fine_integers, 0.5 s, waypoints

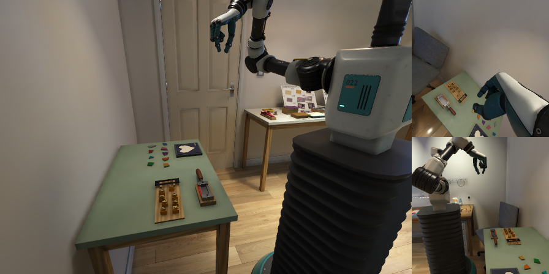R 299 -367 1331, 7 5 -100, 100 3 7, 7, tips 15 31 124, 15 62 125, 6 44 74, -10 40 66, -21 39 59. Camera 721 270 1280, -45 -82 -36, -88 48 0
29918,-36741,133112,21738,22443,1334,716,1507,3063,12443,1541,6170,12488,616,4389,7440,-968,4034,6626,-2135,3877,5949

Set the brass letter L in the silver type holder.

44170,-39203,129051,21526,22133,4956,725,1506,3073,12443,1511,6237,12498,608,4368,7456,-970,4037,6642,-2118,3876,5951
